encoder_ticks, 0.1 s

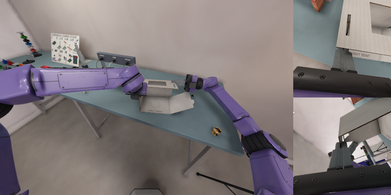R joints 67 42 126 65 129 84 4, 632 -157 151, 8 100 1, -30 3 -95, 1. L joints 132 27 68 107 69 79 50, 540 40 135, 57 -7 -82, -11 -99 0, 1. Torso joints 617. Base. Head 0 42. Camera 133 0 480, 74 0 -67, 0 -100 0
2815,2529,3483,2783,3513,3007,2092,1,3545,2361,2825,3260,2831,2947,2614,1,617,0,0,2048,2048,2525

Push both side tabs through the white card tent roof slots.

2810,2525,3488,2781,3501,3010,2017,0,3543,2360,2826,3258,2833,2946,2613,1,616,0,0,2048,2048,2524
